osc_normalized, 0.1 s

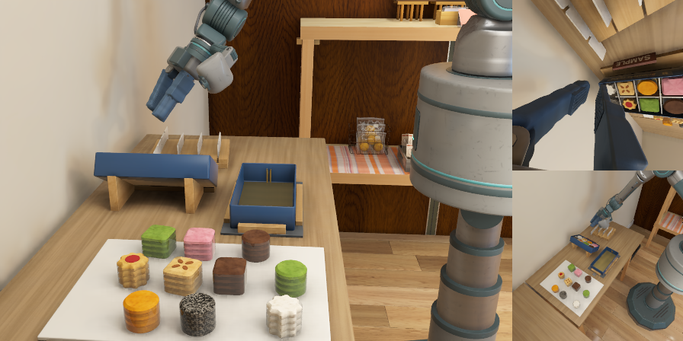R 655 340 135, 35 57 -74, -89 45 -8, 15. Base. Camera 39 1263 416, 37 -86 -35, -92 -39 0

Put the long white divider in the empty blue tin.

[0.034, -0.056, -0.007, 0.044, 0.013, 0.104, 0.67, 0.000, 0.000, 0.000]
